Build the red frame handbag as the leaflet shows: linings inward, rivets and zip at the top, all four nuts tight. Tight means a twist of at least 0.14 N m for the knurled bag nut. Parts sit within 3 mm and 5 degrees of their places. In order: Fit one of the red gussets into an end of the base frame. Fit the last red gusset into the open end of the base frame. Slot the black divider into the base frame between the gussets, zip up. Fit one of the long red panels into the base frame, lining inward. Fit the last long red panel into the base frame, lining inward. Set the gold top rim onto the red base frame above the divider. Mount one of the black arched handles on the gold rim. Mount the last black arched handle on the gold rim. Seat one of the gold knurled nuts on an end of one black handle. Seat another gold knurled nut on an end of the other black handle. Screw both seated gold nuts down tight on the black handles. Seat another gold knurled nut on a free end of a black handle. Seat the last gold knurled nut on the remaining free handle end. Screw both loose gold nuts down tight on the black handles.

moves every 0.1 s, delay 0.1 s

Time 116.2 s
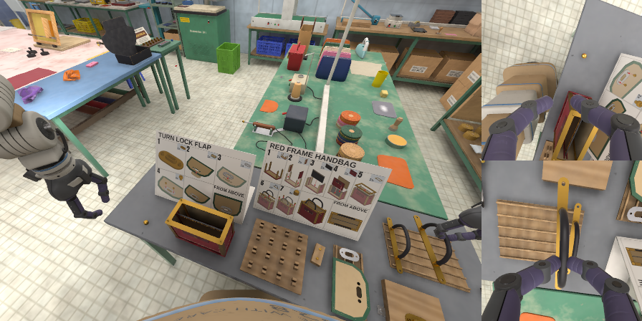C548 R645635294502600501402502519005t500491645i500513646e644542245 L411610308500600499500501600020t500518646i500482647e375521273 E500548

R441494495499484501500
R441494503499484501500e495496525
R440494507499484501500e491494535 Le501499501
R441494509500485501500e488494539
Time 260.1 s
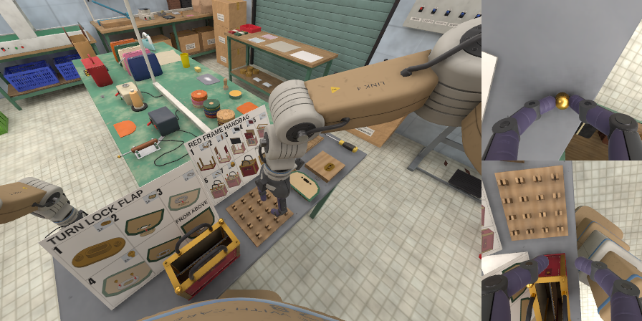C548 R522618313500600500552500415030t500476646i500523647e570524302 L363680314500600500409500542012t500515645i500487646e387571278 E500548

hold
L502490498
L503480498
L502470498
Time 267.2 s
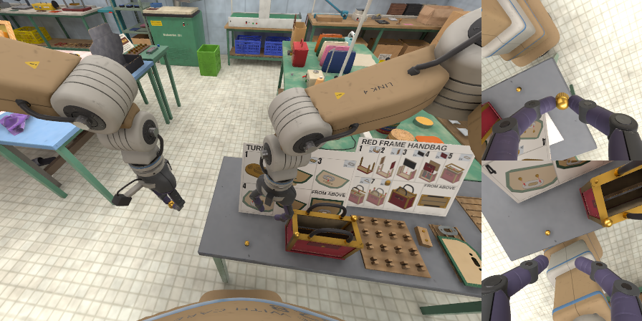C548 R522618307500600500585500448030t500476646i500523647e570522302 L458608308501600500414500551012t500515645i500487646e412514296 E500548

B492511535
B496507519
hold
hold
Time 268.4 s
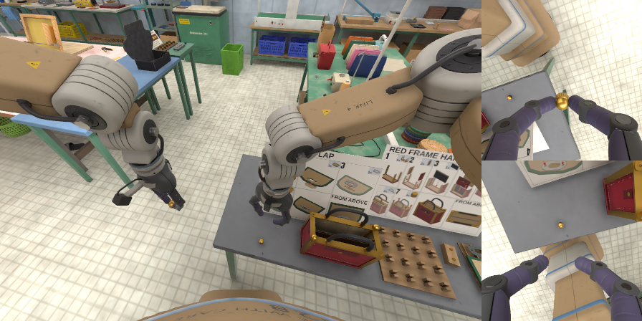C548 R522631307500600499585500448030t500476646i500523647e567531303 L457608308500600500414500551012t500515645i500487646e411514295 E500548

R501550500
R501550499
R501548500
R500546500
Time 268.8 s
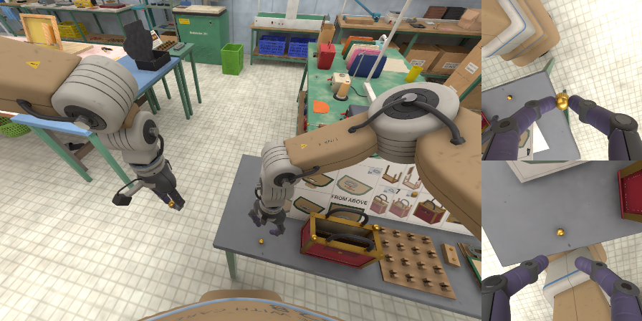C548 R522652308500600499585499448030t500476646i500523647e563547303 L457608308500600500414500551012t500515645i500487646e411514295 E500548

R500543500e494539493
R500534499e499536492
R501523499e501527493
R501511500e501515496
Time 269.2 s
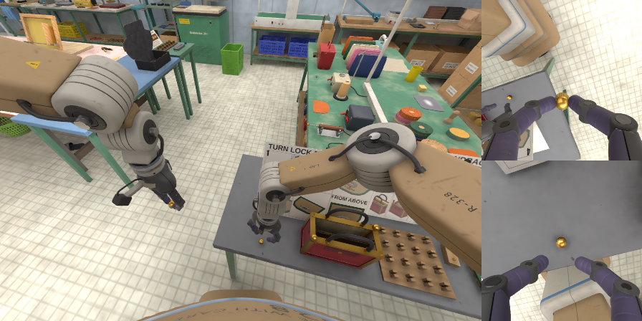C548 R522667308500600499585499448030t500476646i500523647e562561300 L457608308500600500414500551012t500515645i500487646e411514295 E500548

R501503499
hold
hold
hold
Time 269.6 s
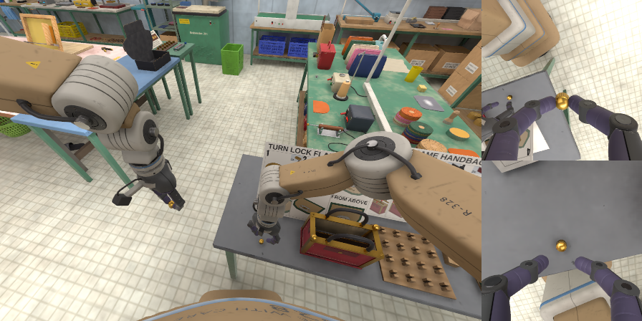C548 R522668308500600500585500448030t500476646i500523647e562562300 L457608308500600500414500551012t500515645i500487646e411514295 E500548

hold
R501508500
R502517500
R501522500
R501522500501500500500e496522490
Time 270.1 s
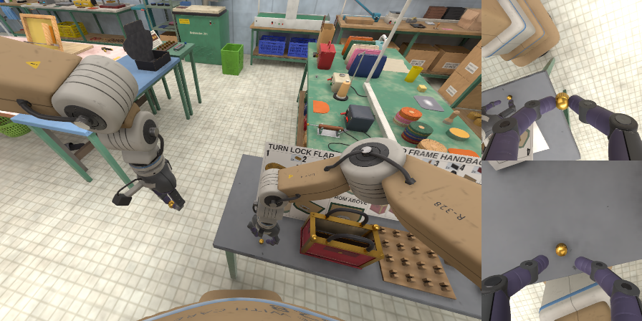C548 R522674308500600500585500448030t500476646i500523647e560566298 L457608308500600500414500551012t500515645i500487646e411514295 E500548

R500518499e497521490
R501514498e498516492
R501507498
R501502499
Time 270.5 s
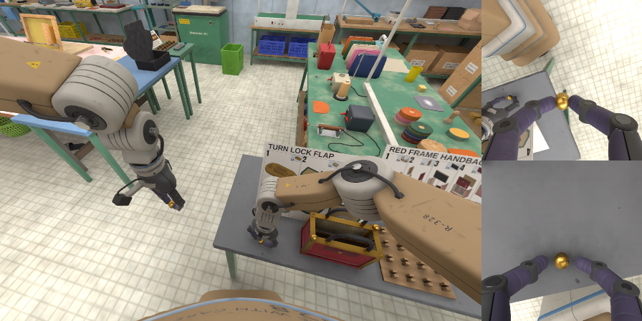C548 R522680308500600500585500448030t500476646i500523647e559573295 L457608308500600500414500551012t500515645i500487646e411514295 E500548

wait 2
Rt500504500i500495500
hold
Rt500504500
Rt500504500i500495500
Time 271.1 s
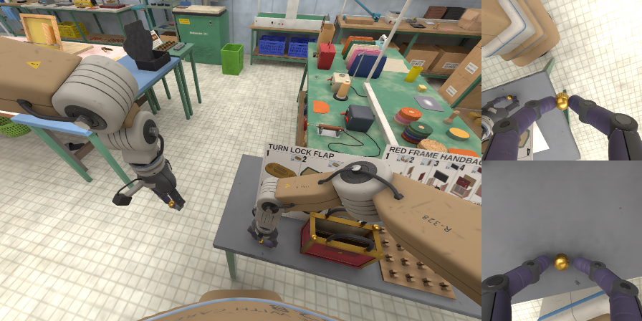C548 R522680309500600500585500448023t500480646i500520646e559573295 L457608308500600500414500551012t500515645i500487646e411514295 E500548

Rt500504500i500495500
Rt500504500
Rt500504500i500495500
Rt500501500i500499500
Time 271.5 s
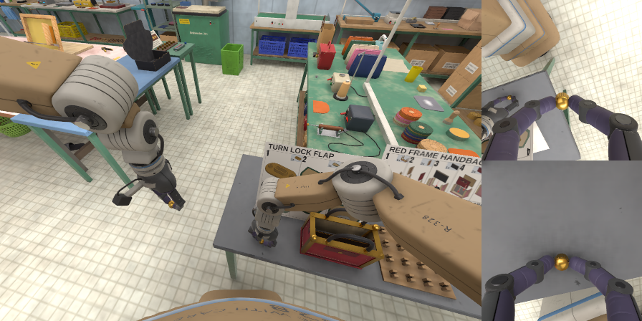C548 R522680309500600500585500448015t500484646i500516647e559573295 L457608308500600500414500551012t500515645i500487646e411514295 E500548

Rt500505498i500492497
Rt500509496i500485494
Rt500512495i500481492
hold
Rt500512495i500482492
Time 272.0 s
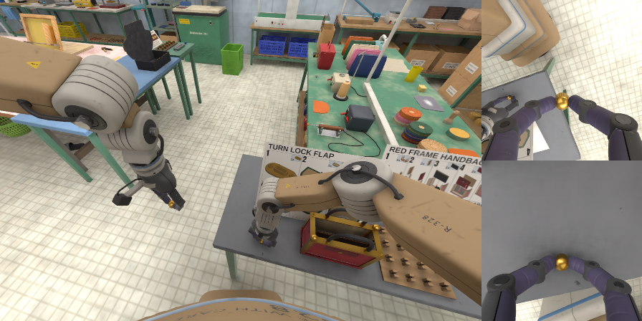C548 R522680308500600500585500448012t500485645i500514646e559573295 L457608308500600500414500551012t500515645i500487646e411514295 E500548

hold
hold
R501491499
R501482499
R501474499
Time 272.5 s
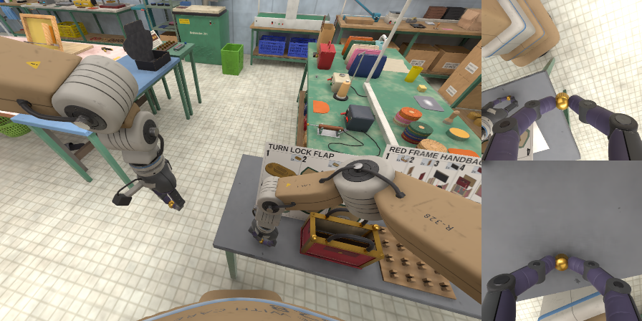C548 R522677309500600501585500448012t500485645i500514646e561571296 L457608308500600500414500551012t500515645i500487646e411514295 E500548

R501469498
R501461498
R501452498
R503448496
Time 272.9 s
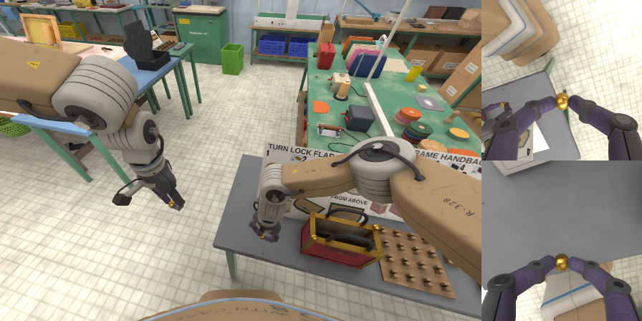C548 R522662308500600501585501448012t500485645i500514646e566561300 L457608308500600500414500551012t500515645i500487646e411514295 E500548

R506446493 L503499499
R510449488 L511502500
R512450483e516464505 L522506502
R515452479e515457503 L535510504
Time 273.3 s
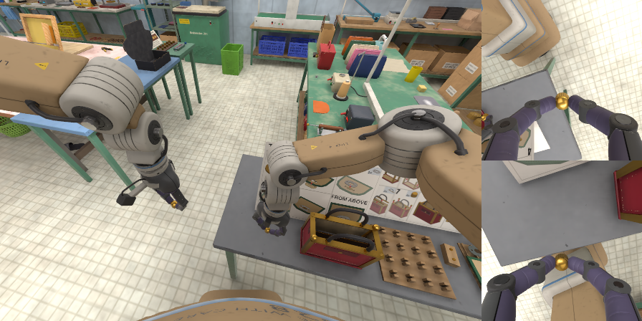C548 R525641304499600502585501448012t500485645i500514646e573547303 L462610309500600500414500551012t500515645i500487646e415516297 E500548

R518455477e514453501 L544513506
R519457476498499499500e515457498 L549515506
R517460476e512461495 L547514506
R513468481e509465494 L538511504
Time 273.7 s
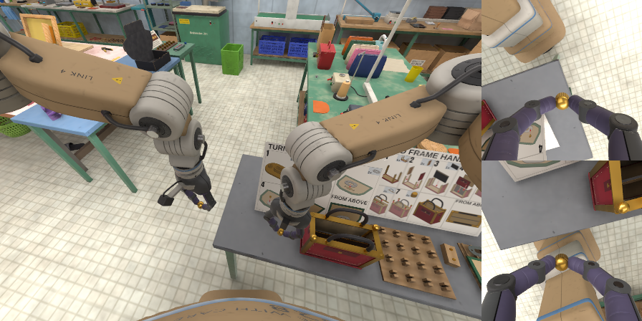C548 R532624295499600501586501449012t500485645i500514646e578529303 L480616312500600499414500551012t500515645i500487646e433521301 E500548

R509478486e507476495 L525507503
R504488492e504489497 L512503501
hold
hold
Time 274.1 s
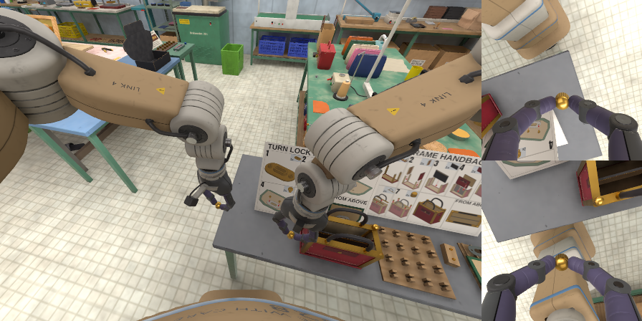C548 R534618292500600500586500449012t500485645i500514646e579523301 L487618313500600500414500551012t500515645i500487646e440523301 E500548

hold
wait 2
R499499498 L499499499
R498499498 L498499499
hold
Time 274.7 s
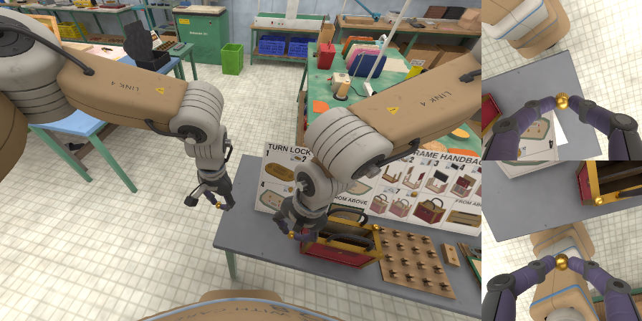C548 R534618292500600500586500449012t500485645i500514646e579523301 L486618313500600500414500551012t500515645i500487646e440523301 E500548

L498498498
hold
hold
L500499499 B500497499
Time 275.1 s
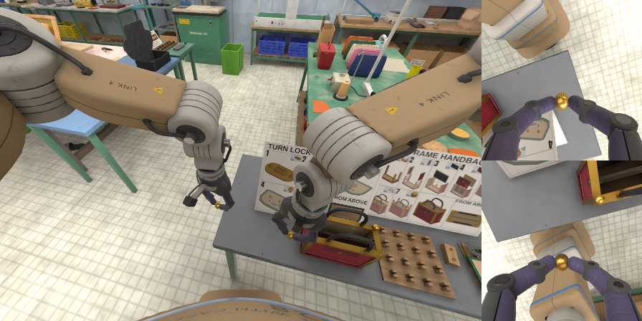C548 R534618292500600500586500449012t500485645i500514646e579523301 L486618313500600500414500551012t500515645i500487646e439523301 E500548

B502488493
B505475484
B508461475
B509450468
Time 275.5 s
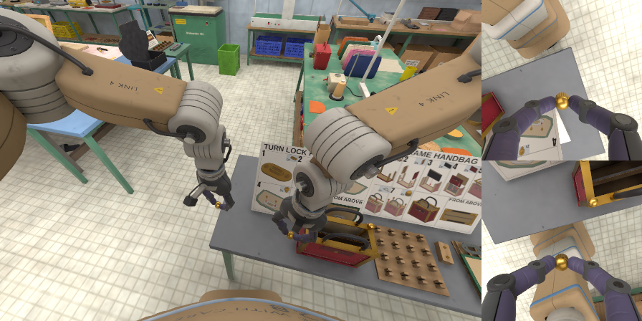C548 R535618292501600500586499449012t500485645i500514646e586523302 L487618313501600500414501551012t500515645i500487646e446523303 E500548

B510442463
B511437460
B511436459
B510439461
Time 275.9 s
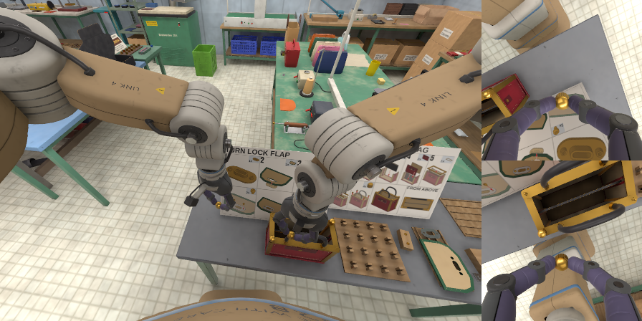C548 R534618292500600500586500449012t500485645i500514646e583523301 L486618313500600500414500551012t500515645i500487646e443523302 E500548

B510443464
B509452469
B507464477
B504478486
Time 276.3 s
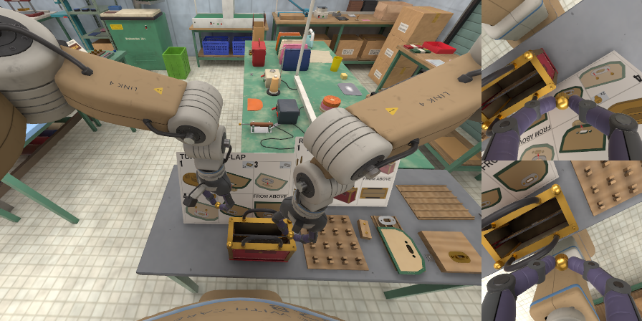C548 R533618292500600500586500449012t500485645i500514646e579523301 L485618313500600500414500551012t500515645i500487646e439523301 E500548

hold
hold
hold
Lt500489496i500518492
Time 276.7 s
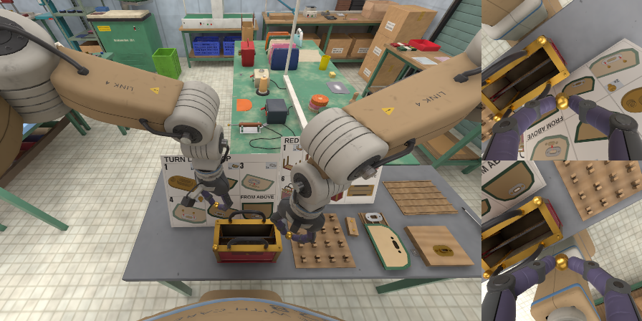C548 R533618292500600500586500449012t500485645i500514646e579523302 L485618313500600500414500551012t500515645i500487646e439523301 E500548

hold
hold
hold
hold
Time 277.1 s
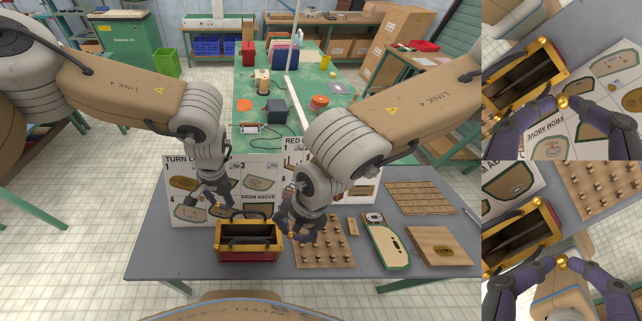C548 R534618292500600500586500449012t500485645i500514646e579523301 L486618313500600500414500551012t500516645i500487646e439523301 E500548

R497508498 L496508498
R496518499 L495518498
R496526499501499500500 L495526498500499500500
R496529500 L495530498
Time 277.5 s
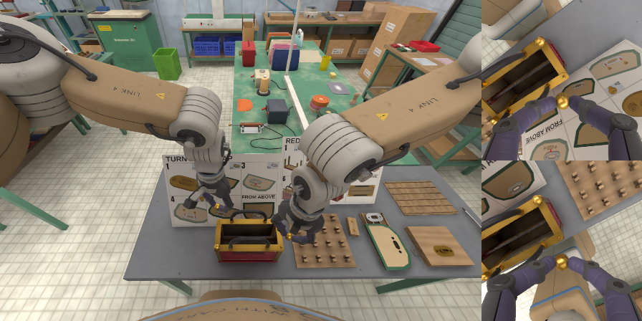C548 R533623292500600500586500449012t500485645i500514646e577528303 L485623313500600500414500551012t500516645i500487646e439528302 E500548

R497530498 L496531498
R498528498 L498528498
R499523498 L499524498
R500518499 L500518498
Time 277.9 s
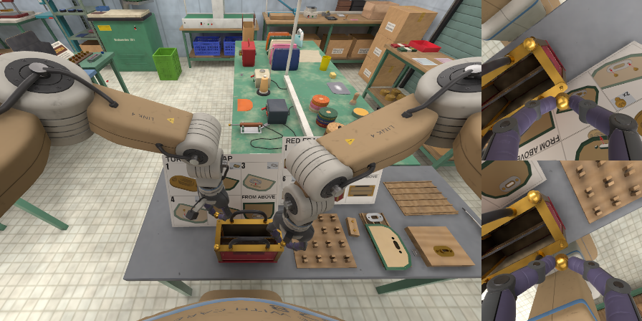C548 R532636292500600500586500449012t500485645i500514646e575538304 L484636312500600500414500551012t500516645i500487646e440536303 E500548

R500510499 L500510498
hold
hold
hold
